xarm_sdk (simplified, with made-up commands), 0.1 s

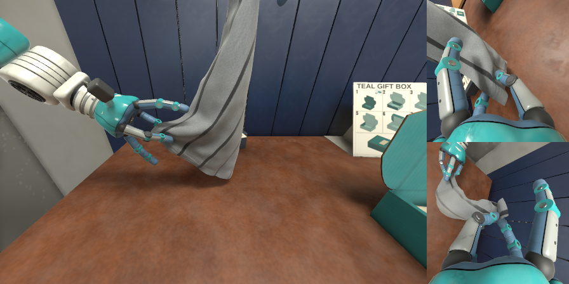R 486 -68 482, 46 70 -54, 89 -36 30, 0, tips 0 -5 122, 75 0 122, 0 5 122, -76 0 122. L 438 98 189, 6 -83 -55, -100 -3 -7, 0, tips 0 1 124, 75 0 122, 0 -8 124, -76 0 122. Base. Head 0 28. Camera 168 0 323, 88 0 -47, 0 -100 0
right.set_servo_cartesian([486.0, -68.4, 481.7, 151.3, -51.8, 91.2])
right.set_gripper_position(0)
right.move_thumb(0.0, -5.0, 121.8)
right.move_index(75.3, 0.0, 121.7)
right.move_middle(0.0, 5.3, 121.9)
right.move_ring(-75.5, 0.0, 122.0)
left.set_servo_cartesian([438.0, 98.0, 188.7, -173.1, -56.2, -94.0])
left.set_gripper_position(0)
left.move_thumb(0.0, 1.4, 124.2)
left.move_index(75.2, 0.0, 121.6)
left.move_middle(0.0, -7.9, 124.0)
left.move_ring(-75.6, 0.0, 121.6)
base.move(0.0, 0.0, 0.0)
head.move(0.1, 28.0)

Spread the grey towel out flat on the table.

right.set_servo_cartesian([493.9, -64.3, 479.2, 151.4, -51.3, 89.0])
right.move_thumb(0.0, 9.3, 112.9)
right.move_index(75.7, 0.0, 122.1)
right.move_middle(0.0, -15.7, 107.8)
right.move_ring(-75.2, 0.0, 122.1)
left.set_servo_cartesian([437.5, 119.7, 200.8, -175.1, -52.0, -87.4])
left.move_thumb(0.0, -17.5, 111.3)
left.move_index(74.8, 0.0, 121.7)
left.move_middle(0.0, 17.2, 106.9)
left.move_ring(-76.2, 0.0, 121.4)
head.move(0.1, 28.1)
